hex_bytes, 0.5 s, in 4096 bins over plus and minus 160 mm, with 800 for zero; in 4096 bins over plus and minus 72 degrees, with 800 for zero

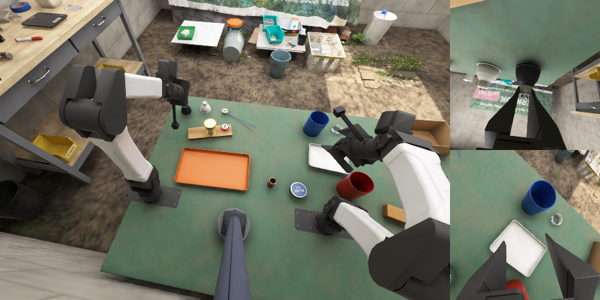R 376 513 358, 4 84 54, 74 -39 55, 75. L -183 579 598, 16 71 69, -97 -1 24, 20. Camera 1430, 0 85 52, 100 0 0

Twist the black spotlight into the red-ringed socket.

9E685765A7138F14BD00060C5E14A98F583672DCA4
